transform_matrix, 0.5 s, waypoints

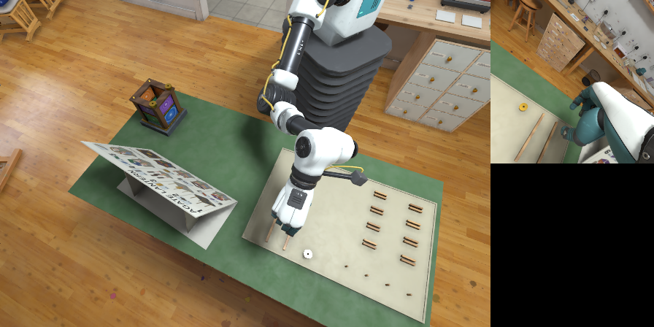R 502 -561 201, -2 -1 -100, 61 -80 -1, 22, tips 15 22 125, 15 73 126, 6 44 74, -10 40 66, -21 39 59. Base. Camera 596 -726 823, -43 20 -88, 48 87 -4
matrix: 0.795 0.607 -0.018 0.502 0.607 -0.795 -0.007 -0.561 -0.019 -0.005 -1.000 0.201; gripper: 0.022; thumb: 0.015 0.022 0.125; index: 0.015 0.073 0.126; middle: 0.006 0.044 0.074; ring: -0.010 0.040 0.066; little: -0.021 0.039 0.059
base: 0.000 0.000 0.000

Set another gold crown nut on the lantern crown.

matrix: 0.795 0.607 -0.017 0.503 0.607 -0.795 -0.007 -0.561 -0.018 -0.005 -1.000 0.201; thumb: 0.015 0.021 0.125; index: 0.015 0.073 0.125
base: 0.024 -0.007 0.191
